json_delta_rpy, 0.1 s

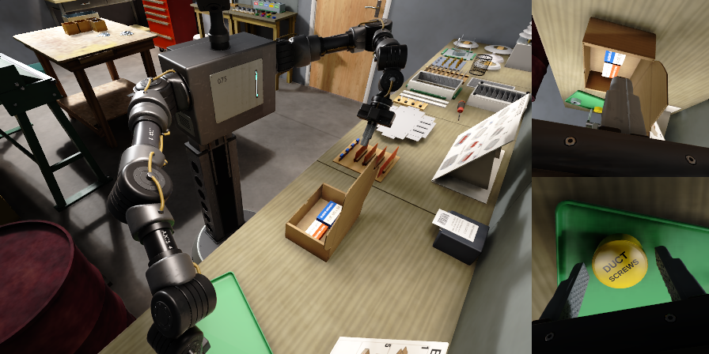R 617 -542 32, 0 0 -100, -99 -16 0, 71. L 499 241 219, 10 -57 -82, 99 17 0, 0. Base. Camera 862 -543 776, -55 50 -66, 68 73 -1

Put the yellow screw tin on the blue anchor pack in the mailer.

{"right": {"position": {"x": 0.2, "y": -0.2, "z": -1.1}, "grip": 0.47}}
